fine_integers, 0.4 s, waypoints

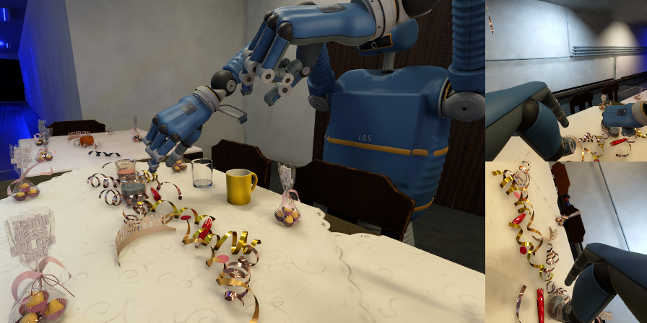R 898 -249 124, 29 -48 -83, 89 45 5, 30, tips 27 36 198, 27 113 200, 11 70 119, -18 64 106. L 819 98 342, 15 -56 -81, -91 24 -33, 15, tips 27 -46 198, 28 -104 200, 11 -70 120, -19 -65 107. Camera 1219 521 340, -62 -74 -25, -77 64 0
89803,-24862,12378,13657,21955,-3604,2979,2670,3597,19784,2730,11346,19968,1076,6987,11938,-1848,6439,10636,81879,9776,34161,16132,-22986,8443,1502,2665,-4597,19774,2831,-10368,19992,1087,-7009,11955,-1858,-6459,10661

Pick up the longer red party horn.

90154,-25185,7254,13645,21961,-3597,3004,2671,3575,19786,2704,11368,19963,1030,7007,11880,-1834,6439,10632,81816,9801,29862,16133,-22986,8442,1502,2674,-4621,19850,2810,-10429,20000,1074,-7007,11958,-1856,-6454,10642
